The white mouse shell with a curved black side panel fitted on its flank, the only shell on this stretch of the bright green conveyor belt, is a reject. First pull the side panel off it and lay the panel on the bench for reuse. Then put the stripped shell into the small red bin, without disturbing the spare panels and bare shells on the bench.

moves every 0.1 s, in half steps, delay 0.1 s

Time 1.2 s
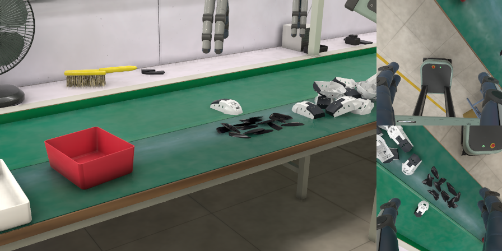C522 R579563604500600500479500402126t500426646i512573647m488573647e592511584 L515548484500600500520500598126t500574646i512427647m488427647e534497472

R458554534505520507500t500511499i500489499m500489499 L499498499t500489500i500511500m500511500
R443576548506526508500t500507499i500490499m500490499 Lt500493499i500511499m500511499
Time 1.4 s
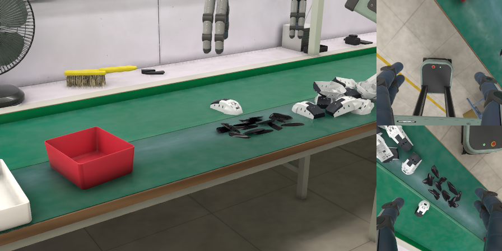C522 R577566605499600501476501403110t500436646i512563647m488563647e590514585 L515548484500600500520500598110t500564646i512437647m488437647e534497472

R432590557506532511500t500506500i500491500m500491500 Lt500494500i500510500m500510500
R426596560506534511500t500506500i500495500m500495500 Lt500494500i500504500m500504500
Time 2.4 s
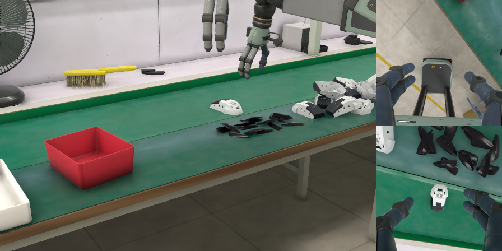C522 R548605631488598513434501425082t500449646i512548647m488548647e568547603 L515548484500600500520500598084t500552646i512451647m488451647e534497472

R443574548508528510500
R458556534506520508500
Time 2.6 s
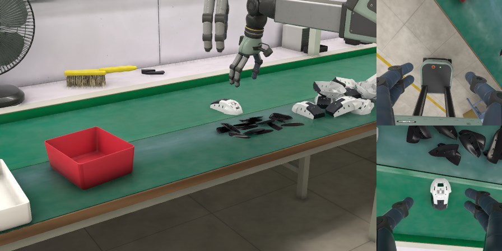C522 R542613635486598516427501432086t500447646i512551647m488551647e564554606 L515548484500600500520500598087t500553645i512449647m488449647e534497472

R474532520503512506500i500501500m500501500
hold
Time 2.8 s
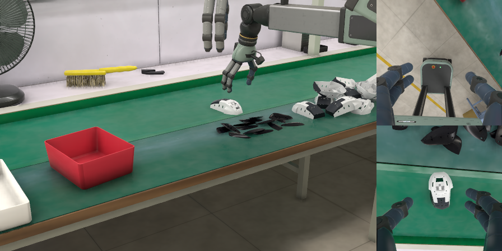C522 R539618638485597518423500436087t500447646i512551647m488551647e562557607 L515548484500600500520500598087t500553645i512449647m488449647e534497472

R496502502
hold
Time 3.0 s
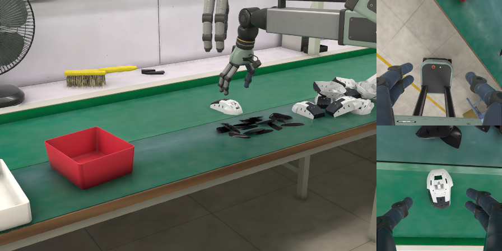C522 R538619639485597518422500437088t500447646i512552647m488552647e562558608 L515548484500600500520500598087t500553645i512449647m488449647e534497472

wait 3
R501496499 L500498497
L500496497
hold
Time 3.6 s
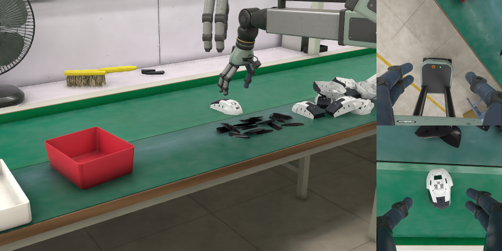C522 R538619639485597518422500437088t500447646i512552647m488552647e562558608 L515548484500600500520500598087t500553645i512449647m488449647e534497471

hold
hold
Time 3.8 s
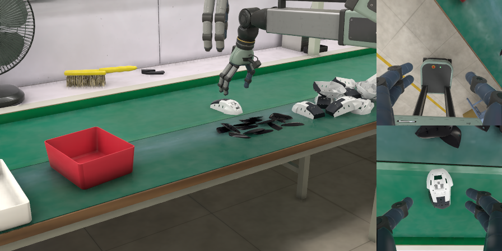C522 R538619639485597518422500437088t500447646i512552647m488552647e562558608 L515547483500600500520500598087t500553645i512449647m488449647e534497471

R496514502t500504500i500496500m500496500 Lt500492500i500506500m500506500
R495532506t500507500i500495500m500495500 Lt500486492i500512494m500512494
R491554510t500504500i500497500m500497500 Li500512493m500512493
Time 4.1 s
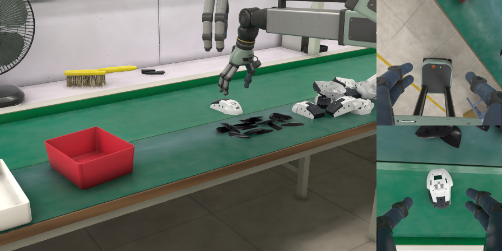C522 R538620639485597518422500437085t500448646i512550647m488550647e562559608 L515547483500600500520500598081t500549645i512451647m488451647e534497471

R489566512t500508500i500494500m500494500 Li500513486m500513486
R491564510t500499500i500499500m500499500 Lt500492492i500512488m500512488
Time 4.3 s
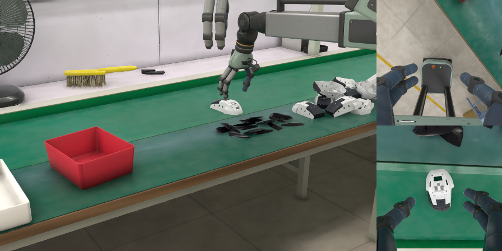C522 R537624640485597518422500437079t500452646i512548647m488548647e561564609 L515547483500600500520500598062t500540639i512461641m488461641e534497471

R493558507t500504500i500494500m500494500 Lt500491495i500500501m500500501
R496548504t500497499i500502500m500502500 Lt500491498i500502503m500502503
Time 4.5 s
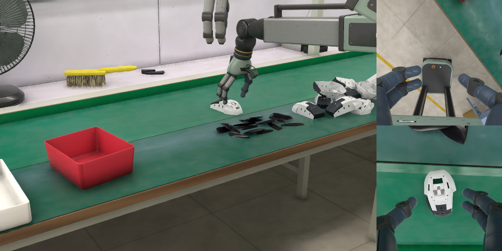C522 R536630641485597518422500437075t500454646i512546647m488546647e560568610 L515547483500600500520500598050t500536635i512469633m488469633e534497471

R499542501 Lt500501499i500502497m500502497
R500528500 Lt500499496i500502493m500502493
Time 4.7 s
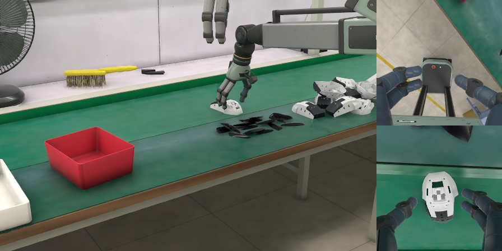C522 R536634642485597518422500437074t500454646i512545647m488545647e560572611 L515547483500600500520500598047t500530634i512466638m488466638e534497471

Rt500498500 Lt500503496i500501494m500501494
Lt500500497i500502498m500502498
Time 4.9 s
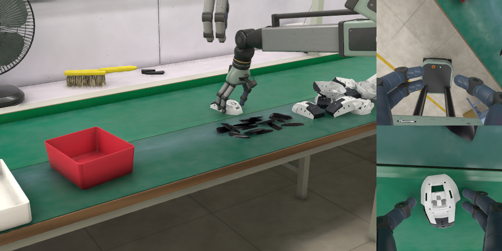C522 R536637642485597518422500437078t500452645i512547647m488547647e560573611 L515547483500600500520500598045t500531631i512469632m488469632e534497471

Rt500507500i500494500m500494500 Lt500500499
Rt500513500i500488500m500488500 Lt500498500
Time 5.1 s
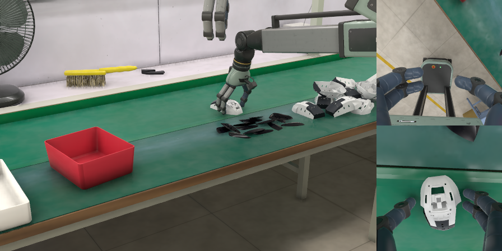C522 R536637642485597518422500437079t500451645i512547647m488547647e560573611 L515547483500600500520500598045t500532630i512470631m488470631e534497471

Rm500488500 Li500503499m500503499
Rt500511500i500488500m500488500 Li500501500m500501500
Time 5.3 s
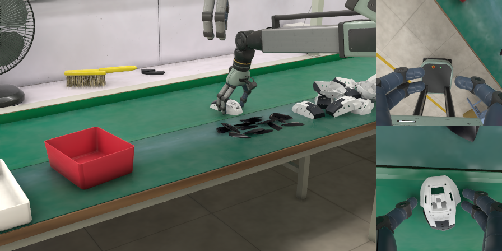C522 R536637642485597518422499437065t500459645i512542647m488540647e560573611 L515547483500600500520500598043t500531630i512471631m488471631e534497471

Rt500503500i500497500m500494500 Lt500499500
Rt500509498i500493499m500495499 Li500499501m500499501
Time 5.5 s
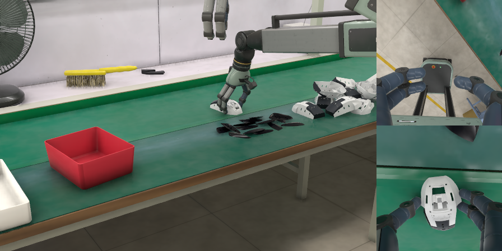C522 R536637642485597518422499437058t500462646i512539647m488536647e560573611 L515547483500600500520500598041t500530630i512472630m488472630e534497471

Rt500519496i500485498m500488498 Li500499500m500499500
Rt500527493i500479496m500481496
Rt500525493i500479496m500481496
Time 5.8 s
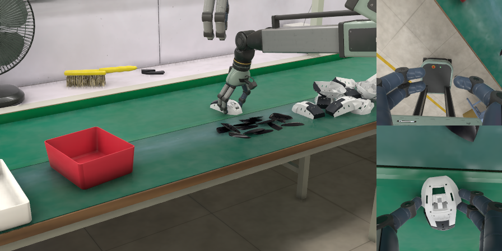C522 R536637642485597518422499437056t500464645i512539646m488536647e560573611 L515547483500600500520500598041t500530630i512472631m488472631e534497471

Rt500526492i500476495m500478495
Rt500526492i500476495
Rm500478495
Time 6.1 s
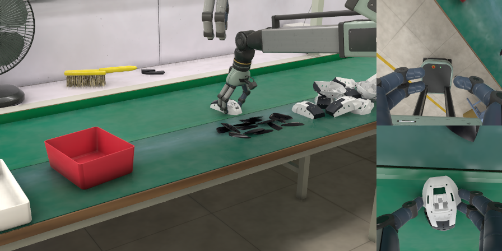C522 R536637642485597518422499437052t500466645i512537646m488534647e560573611 L515547483500600500520500598041t500530630i512471630m488471630e534497471

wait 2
R500474500500502500500 L500506506501500501500
R499448499499506501500 L499512513504500504500
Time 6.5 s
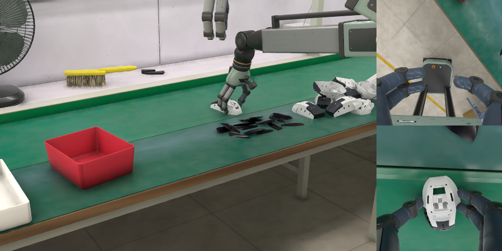C522 R536637642485597518422499437052t500466645i512537646m488533647e560573611 L515548484500600500520500598041t500530630i512471630m488471630e534497471

R492428488492516503500 L501522523509500505500
R486426474486524503500 L500528530512500508500
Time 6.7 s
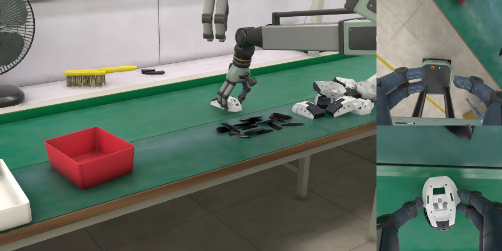C522 R536631641485597518420498440051t500466645i512536646m488533647e560568611 L515549485498600502520499598041t500530630i512471630m488471630e535498472

R480442463482534505500 L499534537515500511500
R475460456478538507500 L498540544515500514500
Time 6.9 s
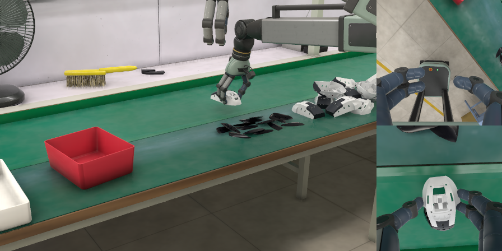C522 R534626639485598514416495447051t500466645i512536646m488533647e558563610 L515552488496600505521496598041t500530630i512471630m488471630e536501472

R474476452476542505500 L498546550518500513500
R469484448473542505500 L498550552518500513500
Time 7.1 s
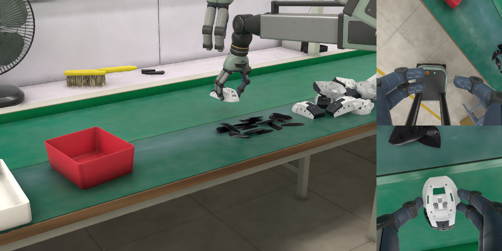C522 R532624635484598510410490457051t500466645i512536646m488533647e557561609 L514556492492599510521492597041t500530630i512471630m488471630e538504474

R468488443475542504500 L498550552519500515500
R466488442476542505500 L500550554519500515500
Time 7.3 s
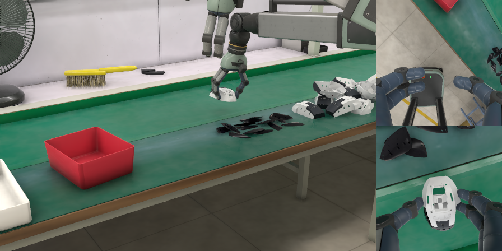C522 R529623630484599504406486469051t500466645i512536646m488533647e555560608 L514560497489598514521488597041t500530630i512471630m488471630e540508475

R468490441476542505500 L498550555519500515500
R469488442475542507500 L498550555519500515500
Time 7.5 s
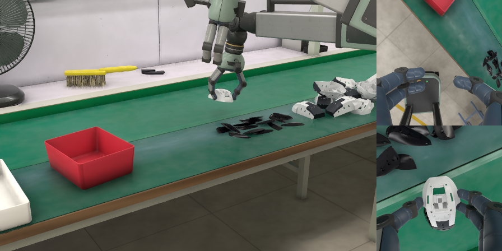C522 R527622626483598500403483482051t500466645i512536646m488533647e553560606 L514564502484597519522484596041t500530630i512471630m488471630e542513476

R468490441473542505500 L497550554519500515500
R468488441475542504500 L500550554519502515500
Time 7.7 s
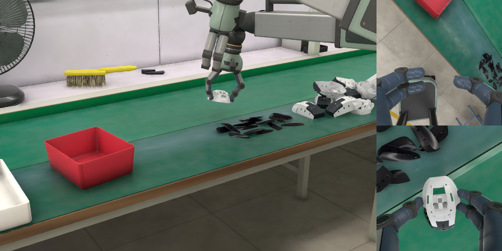C522 R524621621481598495402480495051t500466645i512536646m488533647e552560605 L513568507481595524523480595041t500530630i512471630m488471630e544517477

R468490441475540501500 L498550552519502515500
R468490441473540497500 L498550552519500515500
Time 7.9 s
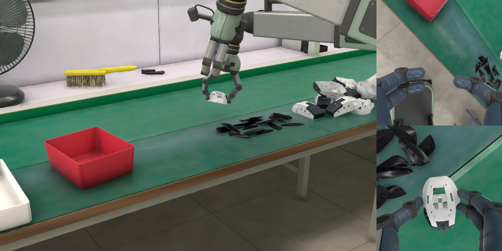C522 R521621616479597491402480508051t500466645i512536646m488533647e551559603 L513572511477593529524476594041t500530630i512471630m488471630e546522478

R468490441473540494500 L498552555519500515500
R468490441473540494500 L498550555519500515500
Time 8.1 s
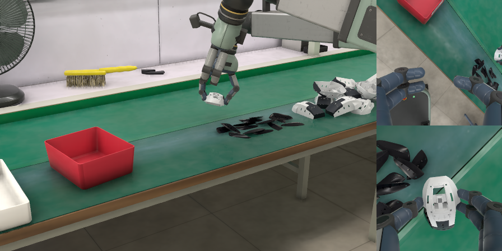C522 R519620611479597485404482520051t500466645i512536646m488533647e548559601 L513577516473590534525472593041t500530630i512471630m488471630e548527479

R469488442473540494500 L498552555518500516500
R469488442473540494500 L500550554518500516500
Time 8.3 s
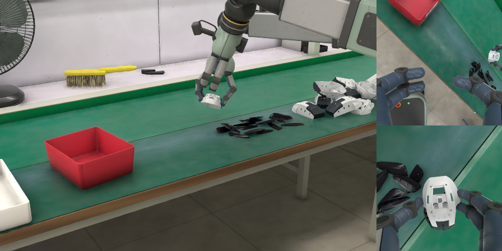C522 R516619606479596481406486532051t500466645i512536646m488533647e546559600 L512581521470587538526469591041t500530630i512471630m488471630e550532481

R468490441473540494500 L500550554519500515500
R466490442473540494500 L498550552519500515500
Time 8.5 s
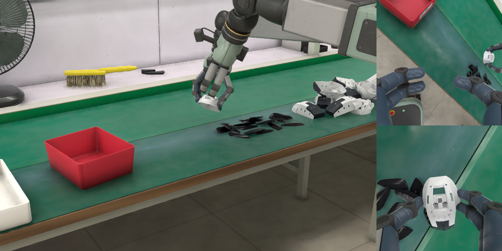C522 R513619601478595476411490544051t500466645i512536646m488533647e545559598 L512585525466584543528466590041t500530630i512471630m488471630e551537482

R468490441473540494500 L497552554519500515500
R468490441471540493500 L497552554519500515500
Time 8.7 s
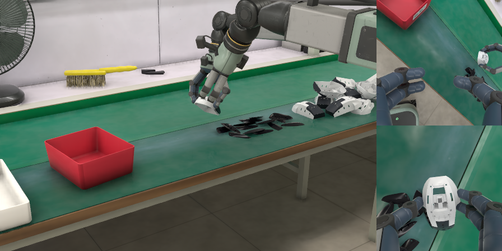C522 R511618597477593471416495554051t500466645i512536646m488533647e543559597 L512589530463580547529462588041t500530630i512471630m488471630e553542484

R468490441471540490500 L498552555519500515500
R468490441472538486500 L498550555519500515500
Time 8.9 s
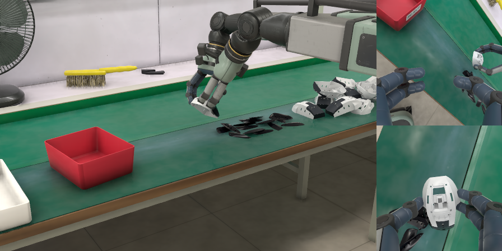C522 R508617592475591467423502563051t500466645i512536646m488533647e541560595 L512594534460576551531459586041t500530630i512471630m488471630e554547486

R468490441474538484500 L500550554519500515500
R468490441472536483500 L498550552519500515500
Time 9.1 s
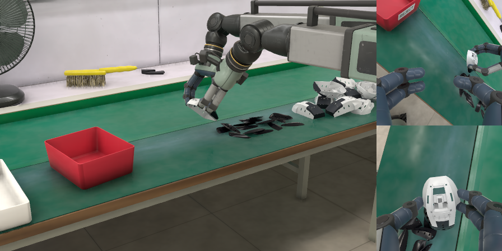C522 R505617587476589463430511571051t500466645i512536646m488533647e539560593 L511598539456572555532456584041t500530630i512471630m488471630e555553488

R468490441471536484500 L498550552518502513500
R466490442471536484500 L497548551516500515500
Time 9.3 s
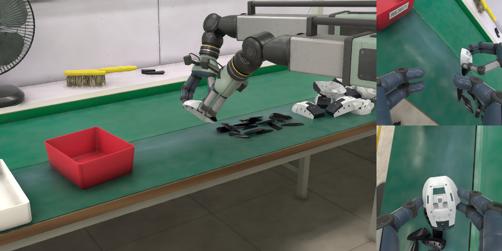C522 R503616582476587458439519576051t500466645i512536646m488533647e537560591 L511602544454567558534453581041t500530630i512471630m488471630e556559490

R468490441471536484500 L494544546515500514500
R468490441472536483500 L493538540513500512500
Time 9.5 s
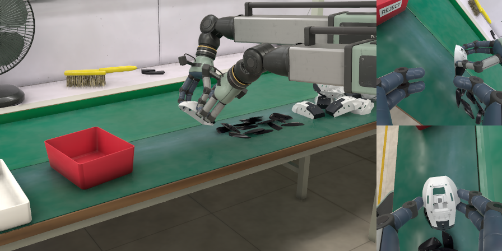C522 R500615577475585454448528580051t500466645i512536646m488533647e534561589 L511606548451563561536451579041t500530630i512471630m488471630e557564492

R471490443472534483500 L490532532
R471490446474532484500 L488526527
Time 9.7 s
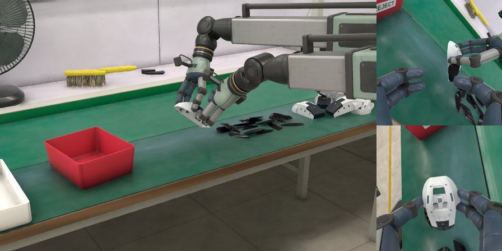C522 R498615573474582450457537583051t500466645i512536646m488533647e533562587 L510609551450559563538450578041t500530630i512471630m488471630e557568494

R475492456477526487500 L487522526
R481492464483522489500 L486522525
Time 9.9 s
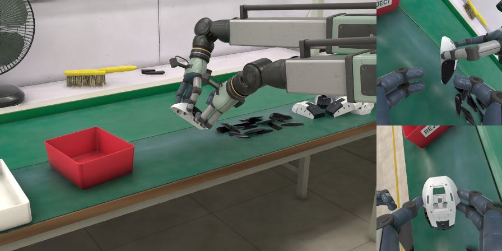C522 R495614569473580446466544583051t500466645i512536646m488533647e531563586 L509610553449559563538449577041t500530630i512471630m488471630e556570496

L484520523
L483520522
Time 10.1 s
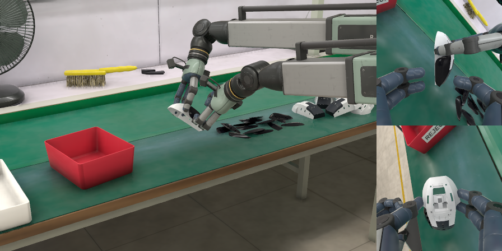C522 R494614566473579444471548583051t500466645i512536646m488533647e531563585 L507612555449559563538449577041t500530630i512471630m488471630e554572498

R498498496 L483518522
L485516519
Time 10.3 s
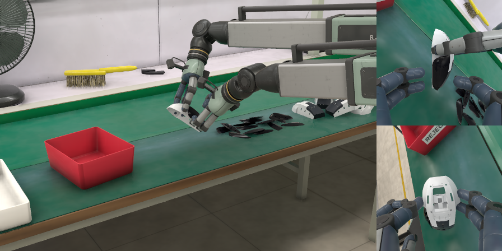C522 R494614566472578444472549583051t500466645i512536646m488533647e531563585 L506614557449559563538449577041t500530630i512471630m488471630e553573500

L489510512
hold
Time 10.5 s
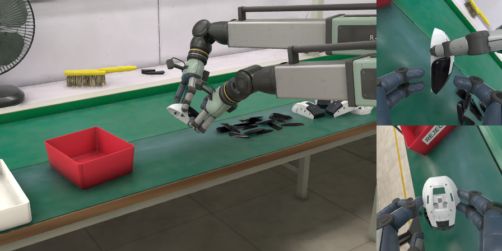C522 R494614566472578444472549583051t500466645i512536646m488533647e530563585 L505615559450559563538449577041t500530630i512471630m488471630e552574501

hold
hold
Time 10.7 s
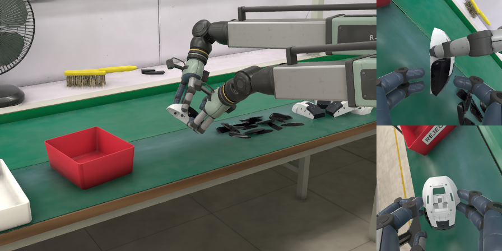C522 R494614566472578444472549583051t500466645i512536646m488533647e530563585 L505616559449559563538449577041t500530630i512471630m488471630e551575502

L497502503
L495504506
L493508510500500497500
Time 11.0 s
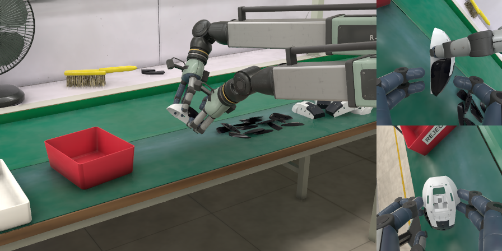C522 R494614566472578444472549583051t500466645i512536646m488533647e530563585 L504616559449559563538449577041t500530630i512471630m488471630e551575502

L493508510
hold
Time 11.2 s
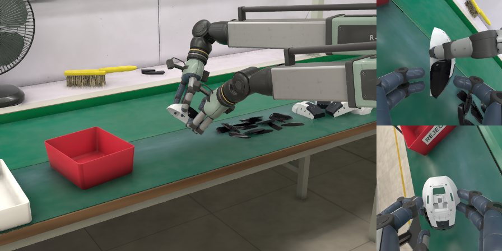C522 R494614566472578444472549583051t500466645i512536646m488533647e530563585 L504617560450559563537449577041t500530630i512471630m488471630e550575503

hold
hold
